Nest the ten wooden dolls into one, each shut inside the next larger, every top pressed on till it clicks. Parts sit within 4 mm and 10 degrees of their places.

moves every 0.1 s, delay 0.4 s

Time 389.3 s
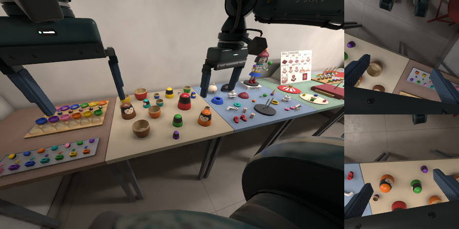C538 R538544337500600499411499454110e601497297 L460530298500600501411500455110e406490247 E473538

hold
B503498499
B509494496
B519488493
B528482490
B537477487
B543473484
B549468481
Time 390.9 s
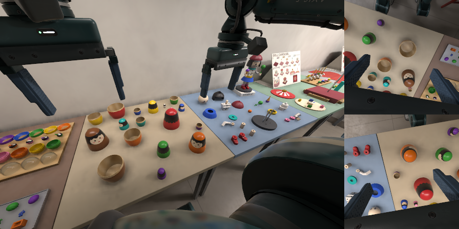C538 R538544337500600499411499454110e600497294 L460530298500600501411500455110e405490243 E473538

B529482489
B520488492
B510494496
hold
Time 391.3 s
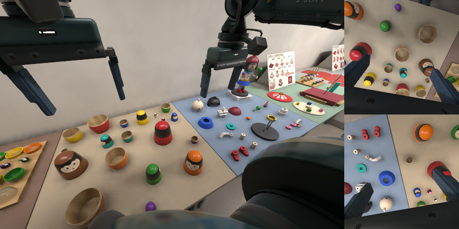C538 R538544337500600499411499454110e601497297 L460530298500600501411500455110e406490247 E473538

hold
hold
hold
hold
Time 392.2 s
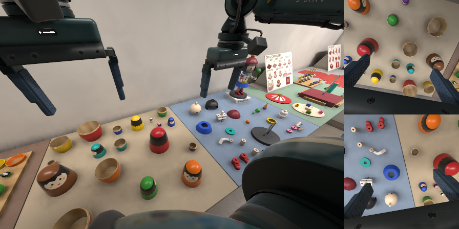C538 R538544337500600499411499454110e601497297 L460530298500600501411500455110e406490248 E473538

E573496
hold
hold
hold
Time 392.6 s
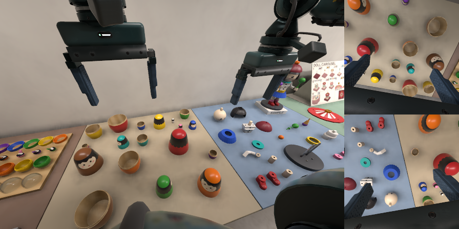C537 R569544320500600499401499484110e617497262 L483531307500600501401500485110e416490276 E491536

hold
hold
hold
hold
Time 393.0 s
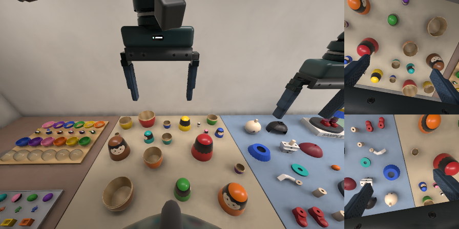C536 R582545309499600499400499499110e621497245 L495531309500600501400500500110e424491288 E500536

hold
R501500500500502500500
R504500499501504501500
R508499498501507501500
R511499498501510501500
R512499498502513502500e505505489
R514501496502516503500e506508486
R517501495502519504500e508511485
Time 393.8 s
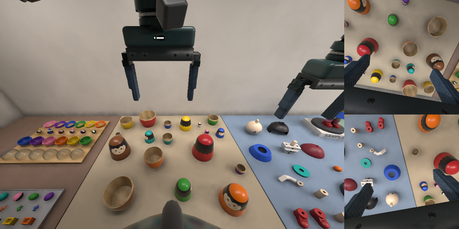C536 R583545308499600500400499502110e621498244 L495531309500600501400500500110e424491288 E500536

R518502495501521504500
R518504495501523505500
R517506495501525506500
R517508495500526507500e509521486
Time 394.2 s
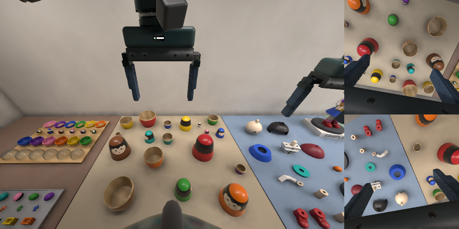C536 R588544307496600503402496520110e624501239 L495531309500600501400500500110e424491288 E500536

R515509496500526508500
R512511497499527509500
R510513498498527509500e509527494
R506515501497526510500e509530499
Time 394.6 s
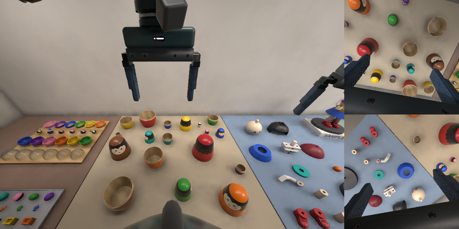C536 R596546305490599507416488552110e628509233 L495531309500600501400500500110e424491288 E500536

R501515503496525510500e508531504
R497515506494525510500e506527508
R493515508493524510500e505527511
R490514510493522509500e504525514
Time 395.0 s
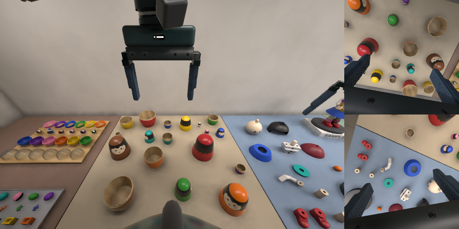C536 R601551304480597511445480581110e632519229 L495530309500600501400500500110e424491288 E500536

R486512512493521507500e503523518
R483510513492520506500e501521522
R480508514492518505500e499518525
R479505515492517504500e498511526 Le499497500
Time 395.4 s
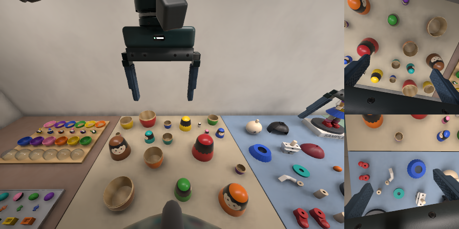C536 R600557306470595512481482597110e635532232 L495531309500600501400500500110e424491288 E500536

R478503515493517502500e497506526 Le499499499
R477500515493517500500e495503528 Le500500498
R478498514493515499500e495499527 Le500500498
R480497512494514498500e494495525 Le501500499
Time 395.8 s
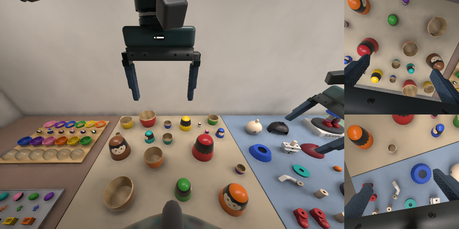C536 R593562312465593511512493599110e635541241 L495531308500600501400500500110e424491288 E500536

R481496511496514496500e494492523 Le500501500
R483495510497514495500e493490520
R485494509497513495500e493490519
R487494508498511496500e493490517
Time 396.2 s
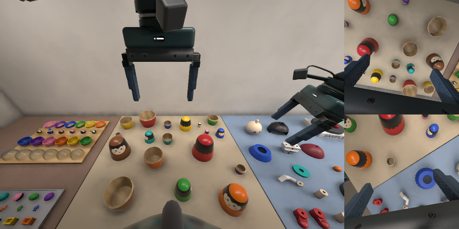C536 R584562318467594509535504594110e633543252 L495531308500600501400500500110e424490287 E500536

R490494507499510496500e494489513
R492494506499510495500e495487510
R493495504500509496500e495488508
R494495504500507497500e496490506
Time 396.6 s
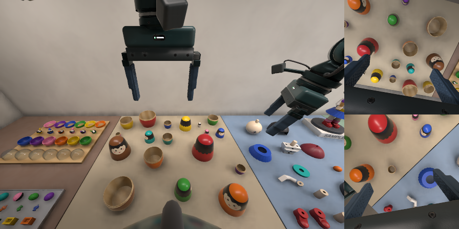C536 R575560323476597509555505583110e630537264 L495531309500600501400500500110e425490287 E500536

R496496503500505497500
R498497502500504498500
R498499501
R499499501500501499500
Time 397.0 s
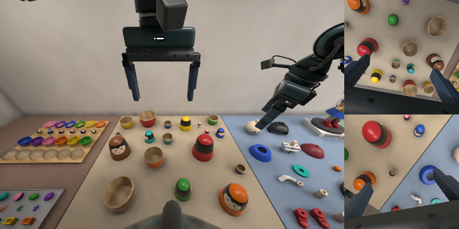C536 R572558325484598511565503576110e628533267 L495531309500600501400500500110e424490287 E500536

hold
R500500500
hold
hold
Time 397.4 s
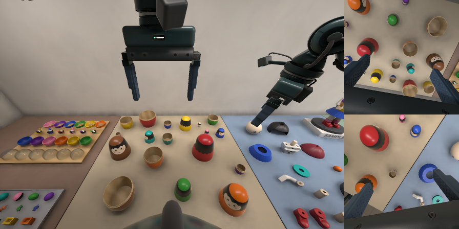C536 R571556326487598512570501572110e627531269 L495531309500600501400500500110e424490287 E500536

hold
R495508508500500500460 L489503503500490500500
R489517518500500500460 L477507507500479501500
R482525528500500500460 L464511511500469500500
R479531534501500500460 L456514513500462500500
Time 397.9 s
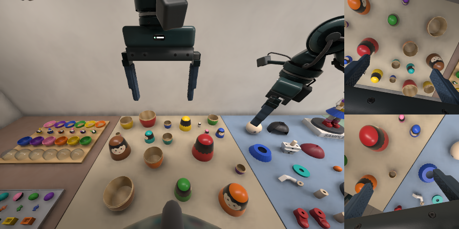C536 R571556326488599512570500571110e626531269 L495531309500600501400500500110e424490287 E500536

R477535537501500500460e482505527 L451516514500458500500
R476536538500500500460 L450518514500456501500
R476535538500500500460 L450518514500456501500e468507482
R476536538501500500466 L450518514500456500500e470507481
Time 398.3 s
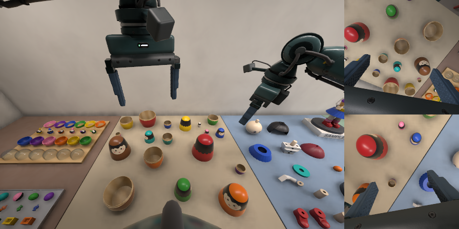C536 R564566336488599512570500571081e621533278 L481535312500600501409500458110e413492284 E500536

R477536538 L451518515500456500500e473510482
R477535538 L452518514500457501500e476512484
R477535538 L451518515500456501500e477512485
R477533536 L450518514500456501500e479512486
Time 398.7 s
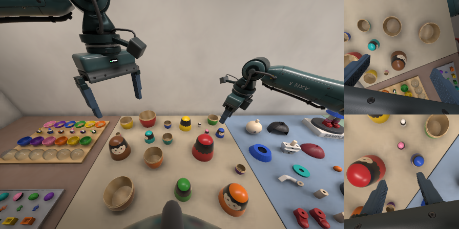C536 R554582352488599512570500571045e611537290 L460543319500600500454500411110e398496276 E500536

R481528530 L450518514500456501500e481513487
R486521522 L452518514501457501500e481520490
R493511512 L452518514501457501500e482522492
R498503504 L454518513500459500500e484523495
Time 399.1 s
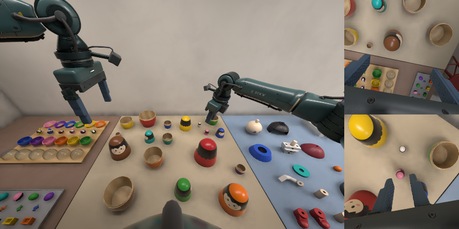C536 R545595366488599512570500571029e600541299 L441550324500600500509500400110e391500271 E500536

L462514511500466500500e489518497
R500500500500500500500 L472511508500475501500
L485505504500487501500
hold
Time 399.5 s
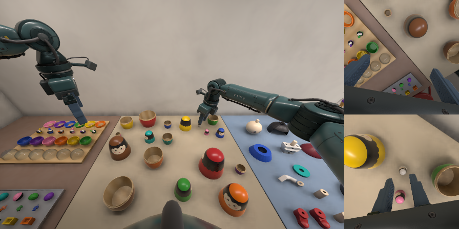C536 R540602374488598512570500571029e589545305 L418559330500600500573500431110e381510266 E500536

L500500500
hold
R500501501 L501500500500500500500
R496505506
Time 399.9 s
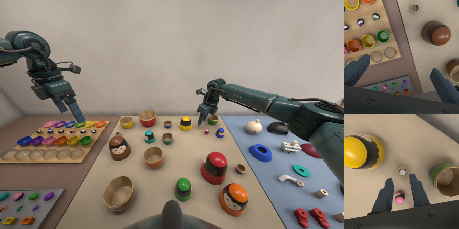C536 R540602374488598512570500571029e589545305 L410561333500600500587500451110e379513265 E500536

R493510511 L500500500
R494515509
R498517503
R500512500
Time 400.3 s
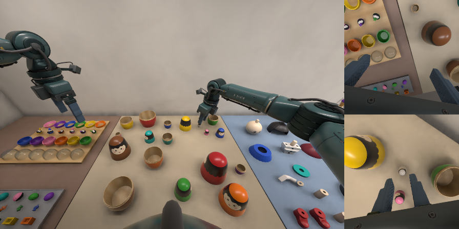C536 R540602374488598512570500571029e589545305 L410561333500600500587500451110e379513265 E500536

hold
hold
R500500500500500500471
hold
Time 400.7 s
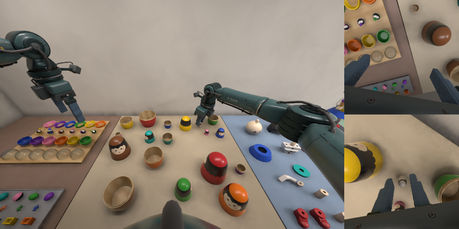C536 R538609377488598512570500571029e584548307 L410561333500600500587500451110e379513265 E500536

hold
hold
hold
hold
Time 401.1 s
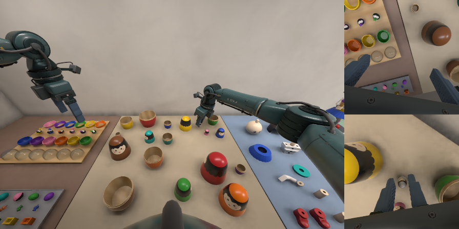C536 R538609377488598512570500571019e584548307 L410561333500600500587500451110e379513265 E500536

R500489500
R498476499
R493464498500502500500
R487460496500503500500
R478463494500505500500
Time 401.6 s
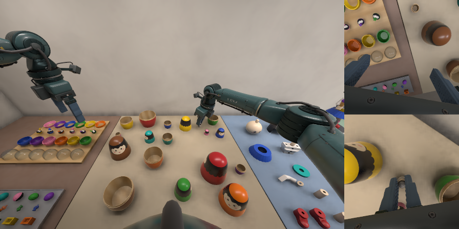C536 R538608377488598512570500571013e584548307 L410561333500600500587500451110e379513265 E500536

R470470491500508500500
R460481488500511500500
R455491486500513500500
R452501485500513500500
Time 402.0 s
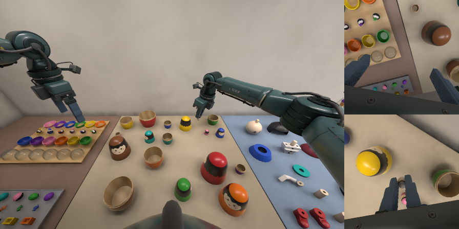C536 R532592376488598513573500568013e583540307 L410561333500600500587500451110e379513265 E500536

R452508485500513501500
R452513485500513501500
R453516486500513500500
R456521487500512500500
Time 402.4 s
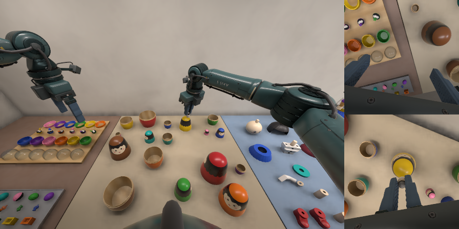C536 R516587370491598515583499556013e577537309 L410561333500600500587500451110e379513265 E500536

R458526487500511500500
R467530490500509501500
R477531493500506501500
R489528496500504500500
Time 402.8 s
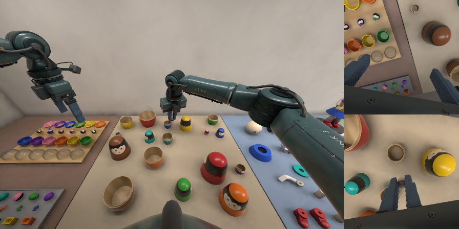C536 R496592364494598516592500539013e563539311 L410561333500600500587500451110e379513265 E500536

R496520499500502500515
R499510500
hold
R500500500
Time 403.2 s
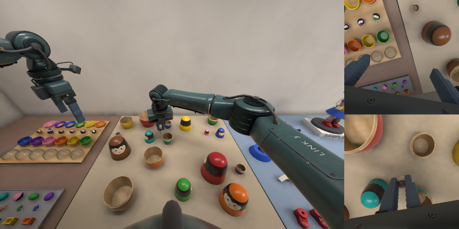C536 R483607359495599517596500527013e550546311 L410561333500600500587500451110e379513265 E500536

hold
hold
R503489499 L508504504500504500460
R507477496 L518509507500509500460
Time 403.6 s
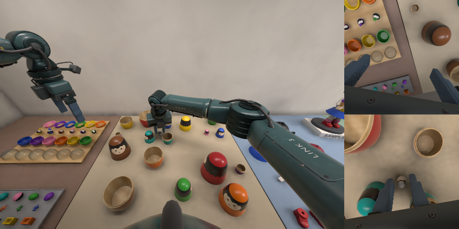C536 R483609359495598517596500526028e549547311 L410561333500600500587500451110e379513265 E500536

R518470491500501500500 L528514511500514500460
R531469484500502500500 L533517514501517500460
R540470480500503500500 L536519515501519500460
R544473477500504500500 L537519515500520500460
R546475476500504500500 L538519516500520499460e523499527
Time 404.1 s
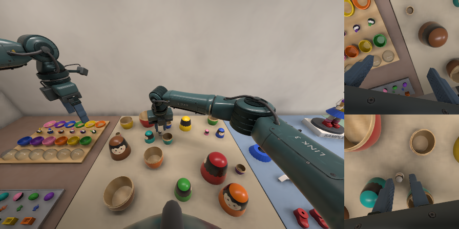C536 R485603358495598517596500526028e551545311 L415564335500600500582500443094e381512267 E500536

R547477475499504500500 L537519515500519499467
R548479475499504500500 L536519515500519500500
R548480475499503500500e546488479 L536519515500519500500
R548481475499503500500 L537519515501519499500
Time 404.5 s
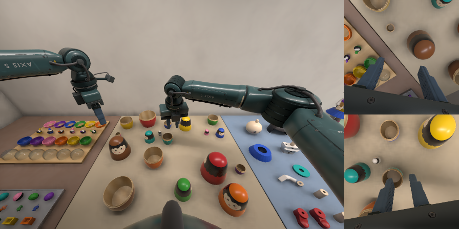C536 R502591350496598518598500522028e571538310 L430572341500600500563500422058e388512278 E500536

R549481475499504499500 L537519515501519499500
R548482475499504499500 L536519515500519500500
R549482474499504500500 L536520515500519500500
R549482474500504500500 L537520515500519500500
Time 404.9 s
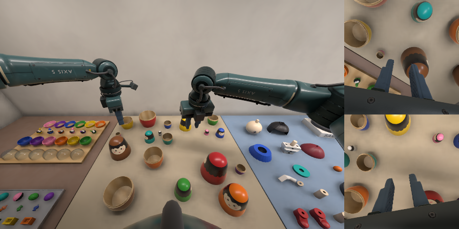C536 R523582339497598518599500517028e592533303 L446581348500600499538500408030e399514289 E500536

R549483474500504500500 L537520515501519499500
R549483475499504500500 L536521515501519499500e535514516
R550483475499504500500 L534521514500519500500
R549484475499503499500 L529519512500515500500
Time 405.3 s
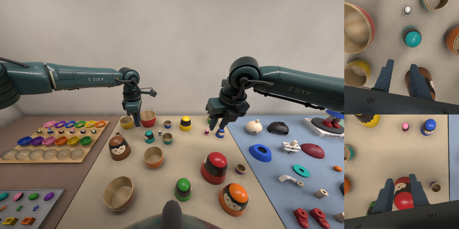C536 R546573327498598518600500510028e615531286 L464590356500600499507499400030e415521302 E500536

R547485475499503499500 L521516509501511500500
R538488479499503500500 L510509505501506500500
R529491485500503500500
R516495492
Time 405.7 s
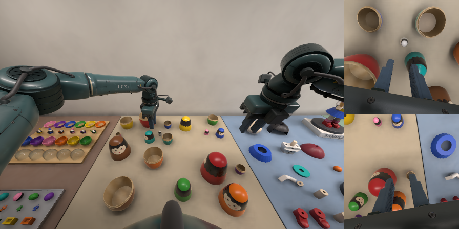C536 R568565317499598518600500504028e628533266 L478599362500600499480499402030e429528308 E500536

hold
hold
hold
L504506495
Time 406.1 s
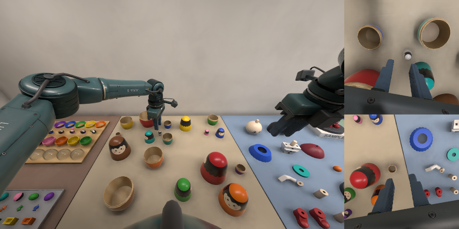C536 R580562310499598518600501501028e632535255 L481601363500600500475500403030e433530309 E500536

L508513491
L507517492
L503516496
L501511498
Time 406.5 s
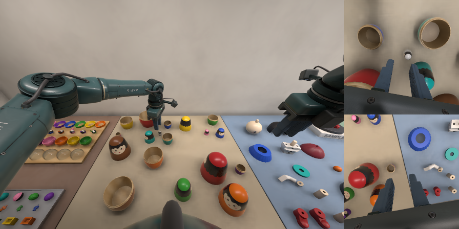C536 R580561310500598518600500501028e633535254 L481601363500600500475500403030e432530309 E500536

hold
hold
L500499500500500500471
hold
